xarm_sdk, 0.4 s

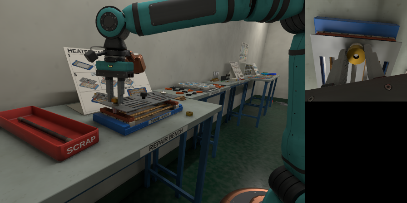R 363 586 94, 0 1 -100, 70 72 1, 27. Camera -136 672 217, 89 -39 -25, -40 -92 3
arm.set_servo_cartesian([362.8, 586.5, 94.3, 179.7, -0.2, 135.9])
arm.set_gripper_position(208)

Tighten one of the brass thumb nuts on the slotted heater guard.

arm.set_servo_cartesian([363.8, 586.6, 94.7, 179.8, -0.2, 83.9])
arm.set_gripper_position(0)
